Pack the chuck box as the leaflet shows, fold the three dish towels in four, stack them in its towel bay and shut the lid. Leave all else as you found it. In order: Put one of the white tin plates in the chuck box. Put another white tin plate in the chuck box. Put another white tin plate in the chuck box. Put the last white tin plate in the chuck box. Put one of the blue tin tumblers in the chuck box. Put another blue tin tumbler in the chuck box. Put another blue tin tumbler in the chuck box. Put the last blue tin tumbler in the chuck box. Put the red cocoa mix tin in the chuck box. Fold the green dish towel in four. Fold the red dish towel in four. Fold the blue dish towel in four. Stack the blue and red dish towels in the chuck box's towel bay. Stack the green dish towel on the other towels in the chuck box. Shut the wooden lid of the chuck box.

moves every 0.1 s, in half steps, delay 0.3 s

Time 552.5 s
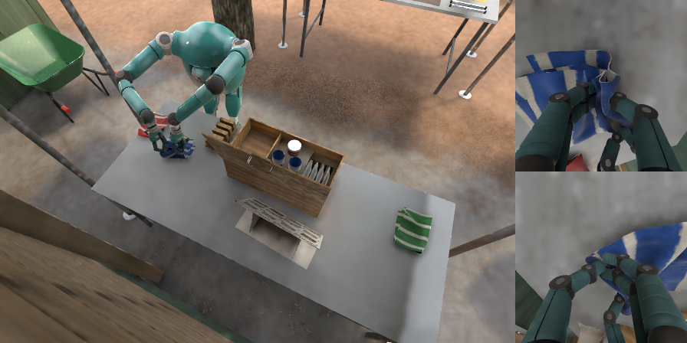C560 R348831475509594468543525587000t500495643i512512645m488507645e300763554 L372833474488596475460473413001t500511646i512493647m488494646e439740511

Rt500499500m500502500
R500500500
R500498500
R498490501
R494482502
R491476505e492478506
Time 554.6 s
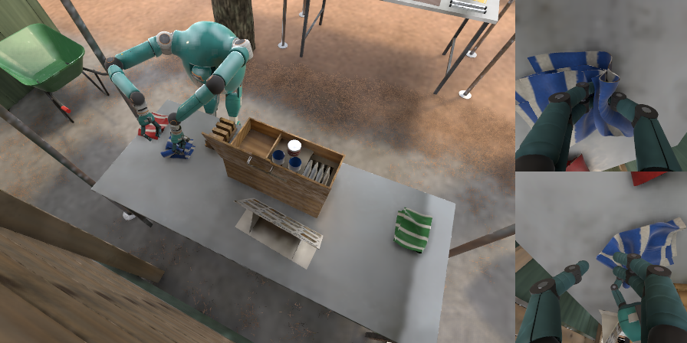C560 R339812487511592463561523576034t500474645i512525647m488525646e287752568 L372833475488596475459473413001t500511646i512493647m488494646e439740511

L498478501
L498456504
L498446504
L498446504
L497446502
L498446504
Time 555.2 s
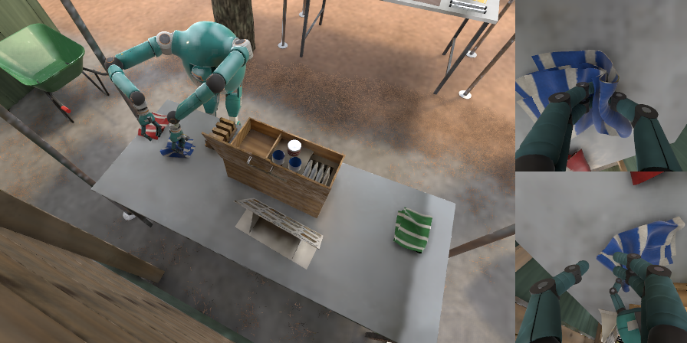C560 R339812487511592463561523576034t500474645i512525647m488525646e287752568 L372828475488596475460473413001t500511646i512493647m488494646e440736511

L498446504
L497444502
L498444504498500501500
L498442504
L497438502496500501500
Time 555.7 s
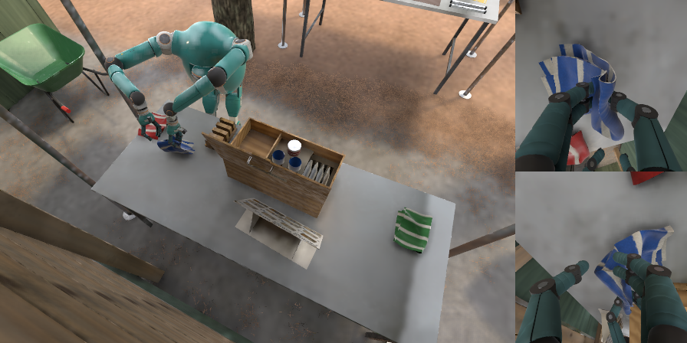C560 R339812487511592463561523576034t500474645i512525647m488525646e287752568 L372814476488596475460473413001t500511646i512493647m488494646e443727512

L498436501496500501500
L498434504494500502500
L498434504492500503500
L497434502492500503500i500514494e513456517
L498434501494500502500
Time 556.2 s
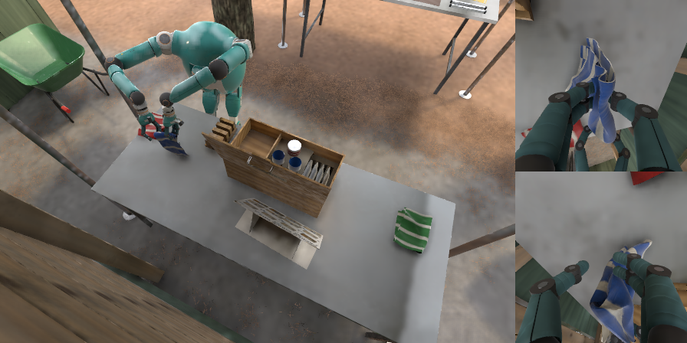C560 R339812487511592463561523576034t500474645i512525647m488525646e287752568 L371798477487595473460470413001t500511646i512493647m488493646e446718514

L498434501494500502500
L497434502492500503500
L498432504492500503500
L500434503494500502500
L497434502494500502500
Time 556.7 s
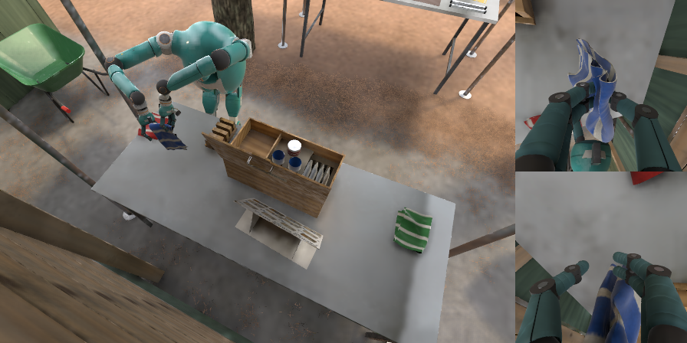C560 R339812487511592463561523576034t500474645i512525647m488525646e287752568 L371780477484593467461463416001t500512646i512493647m488493646e449707518

L498434501492500503500
L498432501492500503500t500482491
L497438502492500503500
L497462502
hold
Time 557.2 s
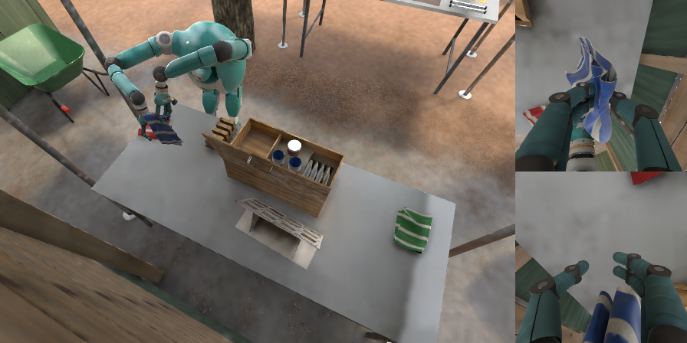C560 R339812487511592463561523576034t500474645i512525647m488525646e287752568 L371761478481590461462457418001t500512646i512493647m488493646e453699522

hold
hold
hold
hold
hold
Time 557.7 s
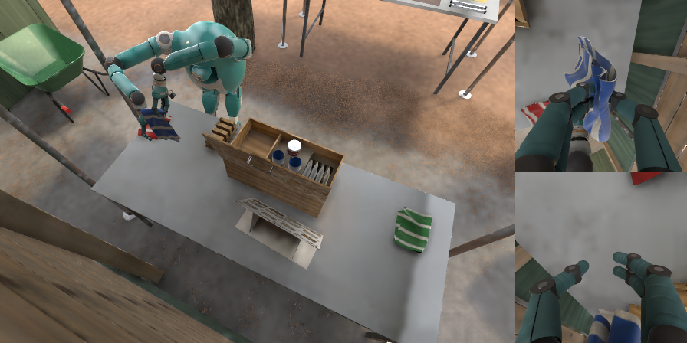C560 R339812487511592463561523576034t500474645i512525647m488525646e287752568 L371753478480588458463453420001t500512646i512493647m488493646e454696524

hold
hold
hold
hold
hold
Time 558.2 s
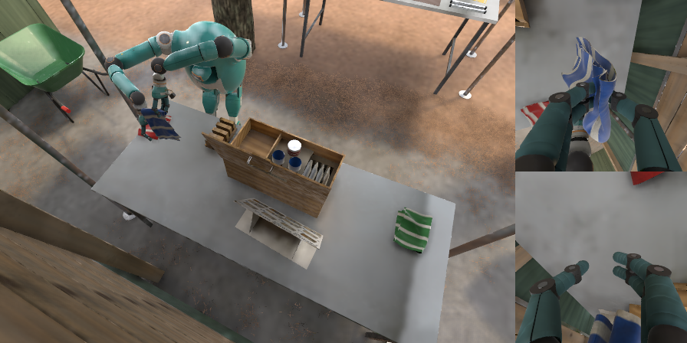C560 R339812487511592463561523576034t500474645i512525647m488525646e287752568 L371753478480589458463453420001t500512646i512493647m488493646e454696524

hold
hold
B498504500
B494511500
B489519501
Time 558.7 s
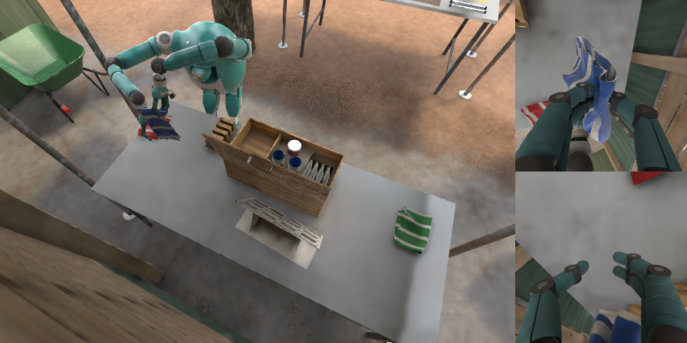C560 R339812487511592463561523576034t500474645i512525647m488525646e287752568 L371753478480589458463453420001t500512646i512493647m488493646e454696524

B486525501
B486528501
B487525500
R499502498 B490518500
B495509500
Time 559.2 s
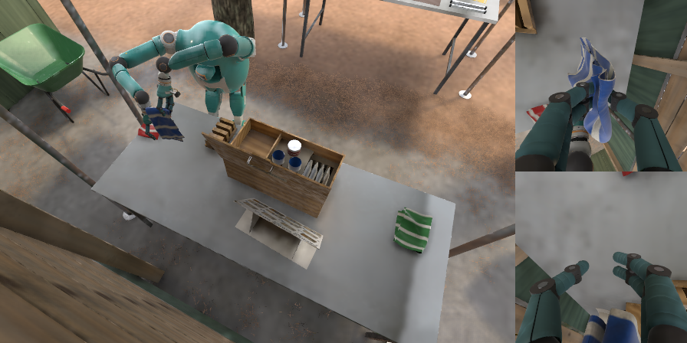C560 R347812489511592463561523576034t500474645i512525647m488525646e295752570 L378753481480589458463454420001t500512646i512493647m488493646e461696526

B499502493
B501499478
B501499460
B500499447
B500500444
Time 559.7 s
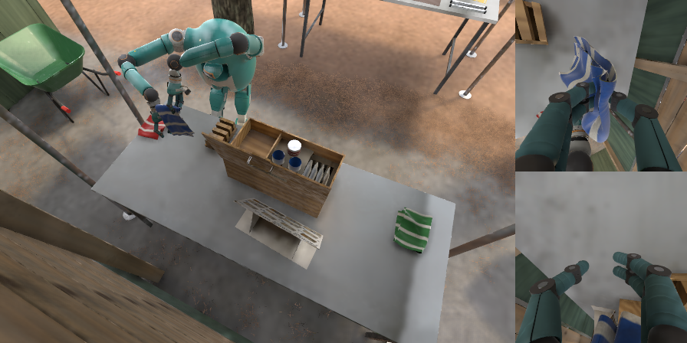C560 R356812492510592463561524575034t500474645i512525647m488525646e304752573 L387753483479588458462453420001t500512646i512493647m488493646e470696528

B500500451
B500500466
B500500485
hold
hold
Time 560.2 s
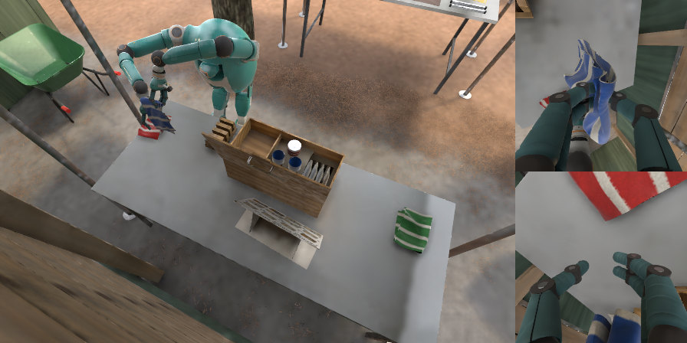C560 R333812508504592461574524564034t500474645i512525647m488525646e297752597 L363753494473589462449453428001t500512646i512493647m488493646e453696523

L500500500
hold
hold
hold
hold
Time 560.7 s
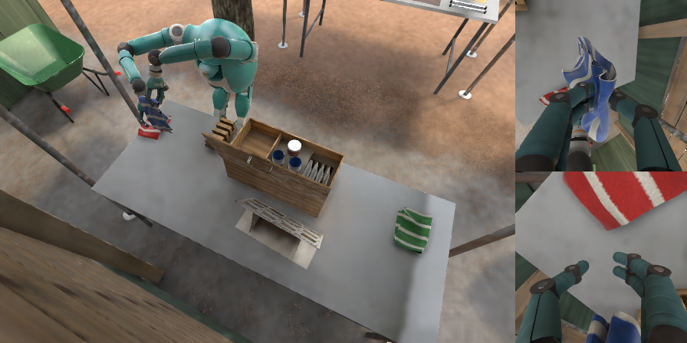C560 R331812511503592462575523562034t500474645i512525647m488525646e297752600 L360753495472588463447453429001t500512646i512493647m488493646e450696523

hold
hold
hold
hold
hold
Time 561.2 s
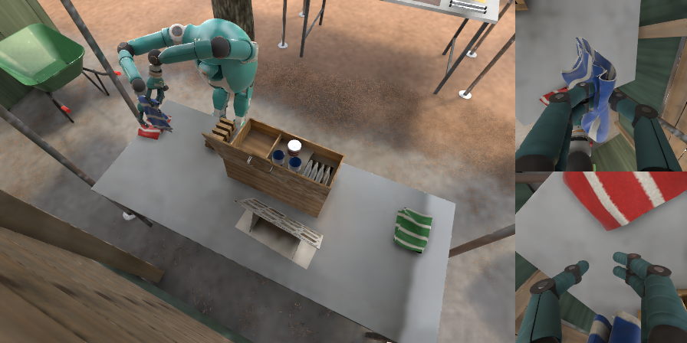C560 R331812511503592462575523562034t500474645i512525647m488525646e297752601 L360753495472588463447453429001t500512646i512493647m488493646e450696523

hold
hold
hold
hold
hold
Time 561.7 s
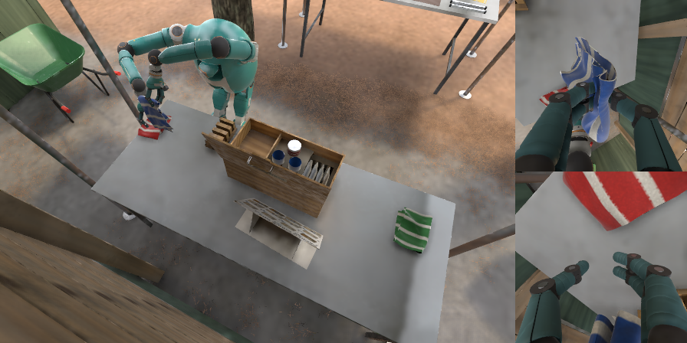C560 R331812511503592462575523562034t500474645i512525647m488525646e297752601 L360753495472589463447453429001t500512646i512493647m488493646e450696523

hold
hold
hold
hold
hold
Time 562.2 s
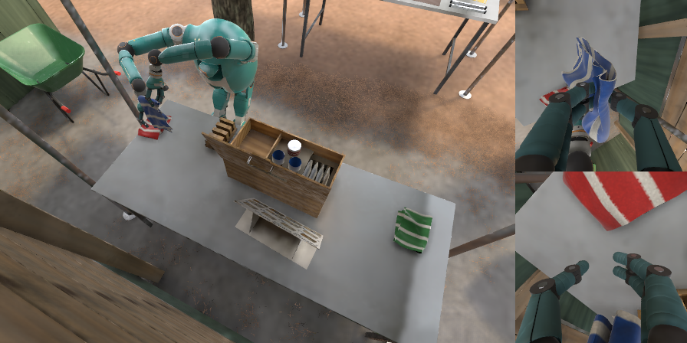C560 R331812511503592462575523562034t500474645i512525647m488525646e297752601 L360753495472588463447453429001t500512646i512493647m488493646e450696523

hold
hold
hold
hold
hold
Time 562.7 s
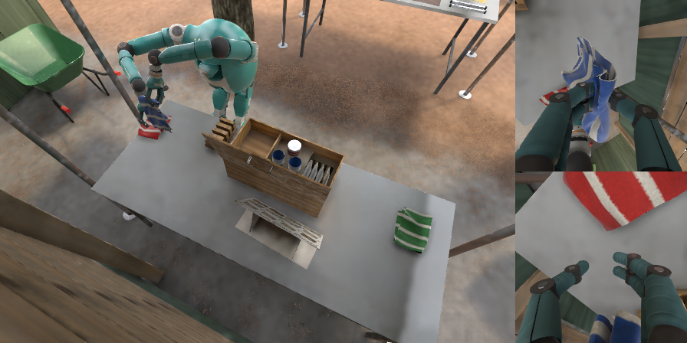C560 R331812511503592462575523562034t500474645i512525647m488525646e297752601 L360753495472588463447453429001t500512646i512493647m488493646e450696523

L503496487503488503500
L505494475508474506500
L506494471509470508500
L506496471508470506500
L506496471508470506500
L506494471508470506500
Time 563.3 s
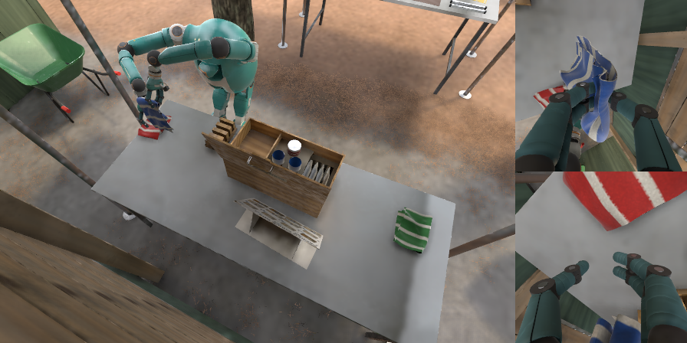C560 R331812511503592462575523562034t500474645i512525647m488525646e297752601 L360752492473589463457455422001t500512646i512493647m488493646e450696523

L506492471508470506500
L506494471509470508500
L506494471509470508500
L506494471508470506500
L505494473508470506500
